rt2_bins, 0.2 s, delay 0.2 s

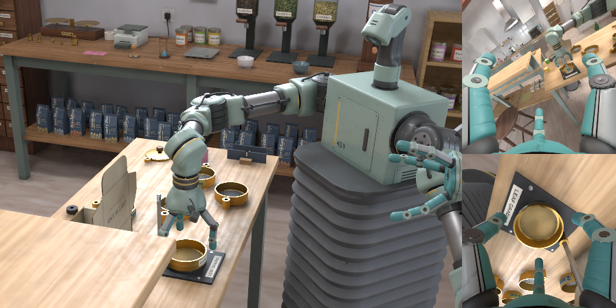R 568 -1 69, -1 0 -100, 77 -64 0, 117, tips 0 -66 147, 57 33 147, -58 34 147. L 269 339 344, 80 -60 -7, -60 -80 -4, 142, tips 0 82 147, 71 -41 147, -71 -41 147. Base. Camera 1004 1058 801, -42 -81 -40, -90 44 4

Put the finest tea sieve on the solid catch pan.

0 128 127 167 129 126 126 43 128 128 128 128 128 128 128 128 128 128 128 128 128 128 128 0 128 128 128 128 128 128 128 128 128 128 128 128
